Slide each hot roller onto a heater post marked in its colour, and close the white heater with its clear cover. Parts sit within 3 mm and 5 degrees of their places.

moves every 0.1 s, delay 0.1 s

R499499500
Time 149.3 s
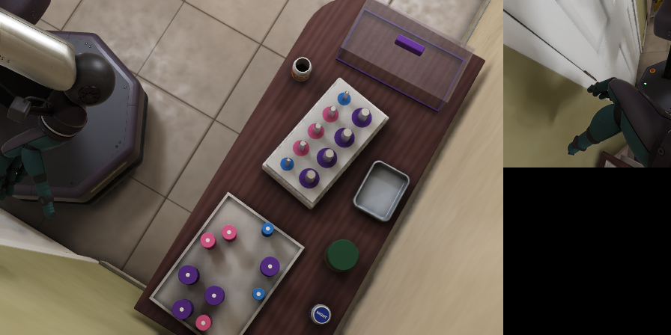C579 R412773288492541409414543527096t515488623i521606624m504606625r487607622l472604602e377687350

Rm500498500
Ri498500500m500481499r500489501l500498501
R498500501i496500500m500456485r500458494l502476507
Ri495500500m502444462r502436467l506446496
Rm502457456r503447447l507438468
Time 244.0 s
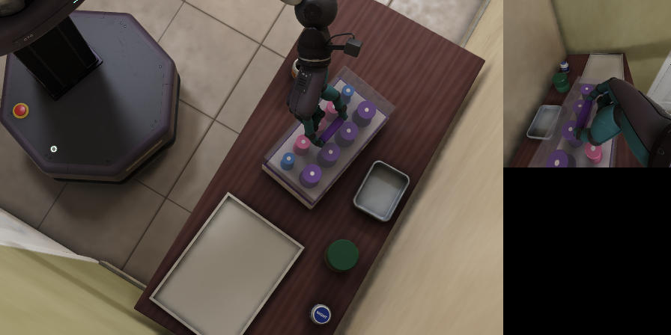C579 R539830332551574456435500424035t515513624i515582625m506545563r490542556l478541551e464773434

Rt501532493r499501499l500501500
R498501500
hold
R498502500t500525496i502476496
Rt500509499i501492499
R498501500t500499500i500501500
R499500500t500497500i500503500
R498499500t500495500i500505500
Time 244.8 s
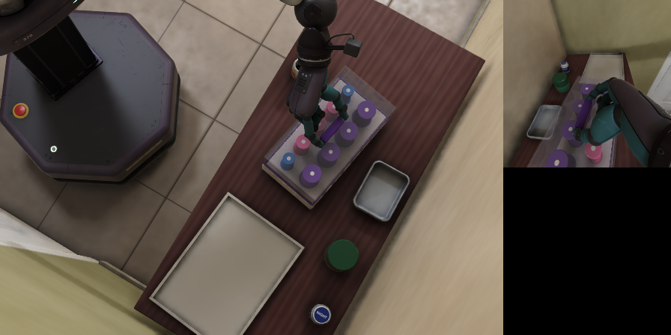C579 R539830332551574457435500424038t516511624i515584625m506545563r489543556l478542551e464773434

R498497500t500490499i500510500m500499505r500500503l500500502
R498494501t500492500i500508500m500500506r500499504l501498505
R498486501t499496500i499502500m500500506r501498507l501497505
R497476502t499501500i500498500m500500506r500499504l501498505
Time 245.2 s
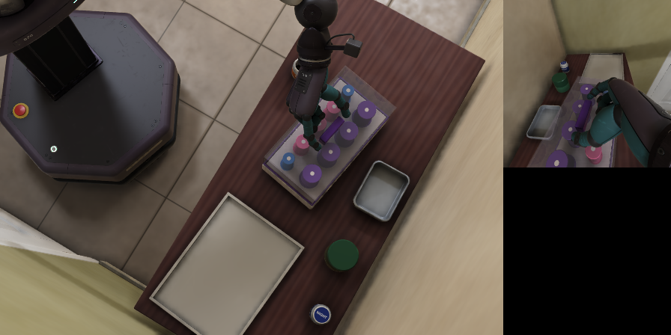C579 R539829332551574457435500424051t516502624i515592625m506544568r490542559l478541554e464772434

R491465507i500497500m500499505r500501503l500500503
R484459513m500499504r500500502l500500502
R474460521r500500502l500500502
R469464525m500500501
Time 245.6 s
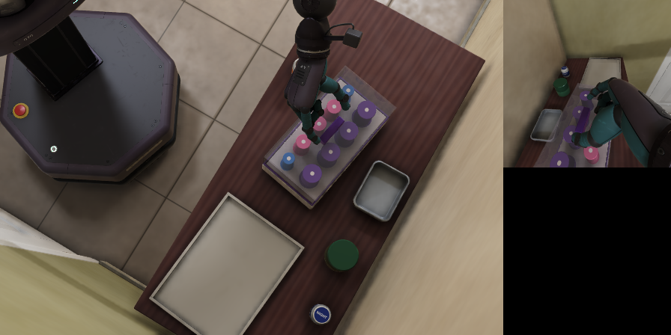C579 R536818335551574457435500424047t515504624i515589625m506543573r490542564l478540558e460764440

R470473525r500499501
R476479520r500499501
R485488512
Rr500499501l501500500
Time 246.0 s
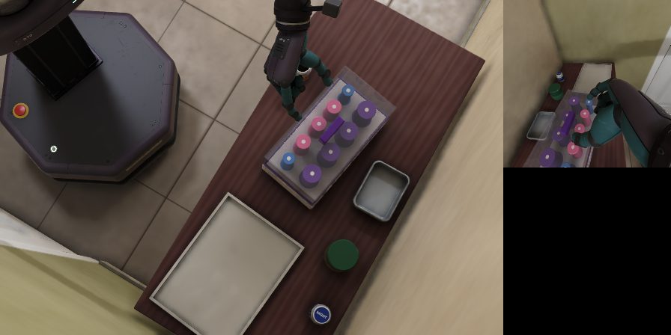C579 R526809343551574457435500424047t515504624i515589625m506544574r490541565l478539559e453757448

hold
Rr500500501
hold
hold
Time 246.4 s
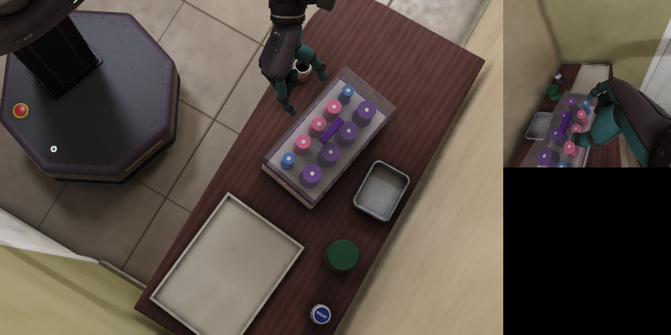C579 R526808344551574457435500424047t515504624i515589625m506544574r490540566l479539559e452757449

hold
hold
hold
hold
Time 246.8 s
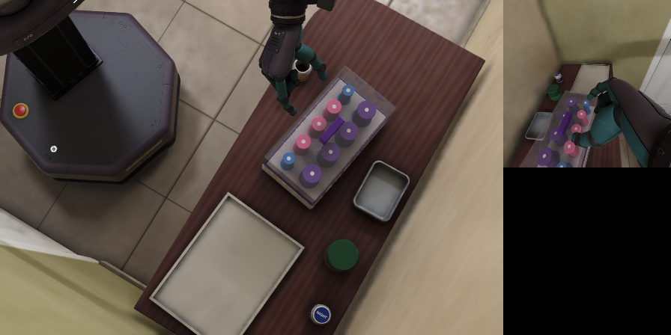C579 R526808344551574457435500424047t515504624i515589625m506544574r490540566l479539559e452757449

hold
hold
hold
hold
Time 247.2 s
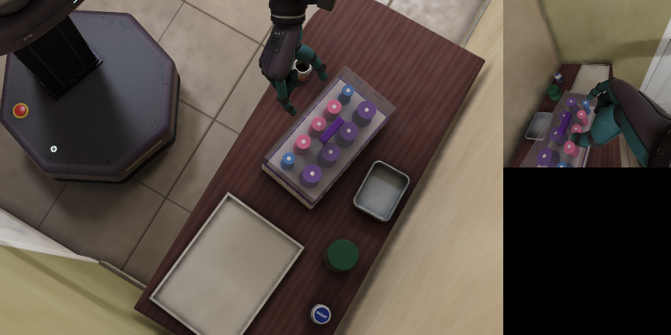C579 R526808344551574457435500424047t515504624i515589625m506544574r490540566l479539559e452757449

done
